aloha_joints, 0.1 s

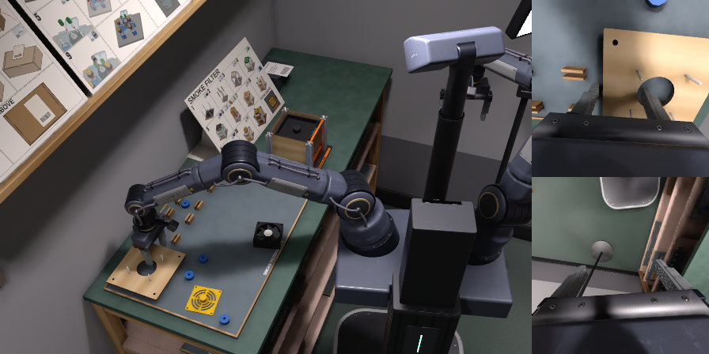R joints -23 10 10 99 -19 83 37, 361 -104 274, 0 0 -100, 0 100 0, 110. L joints 110 40 16 55 -8 66 -22, -51 767 36, 0 0 -100, -97 26 0, 68. Torso joints 524. Base. Camera -1021 200 1345, 70 15 -70, 15 -99 -7
[1.917, 0.705, 0.279, 0.954, -0.134, 1.158, -0.389, 0.62, -0.404, 0.176, 0.172, 1.726, -0.324, 1.447, 0.650, 1.00, 0.524, 0.000, 0.000, 0.000]

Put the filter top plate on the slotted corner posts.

[1.912, 0.722, 0.274, 0.960, -0.136, 1.133, -0.388, 0.62, -0.403, 0.176, 0.172, 1.726, -0.324, 1.447, 0.650, 1.00, 0.524, 0.000, 0.000, 0.000]
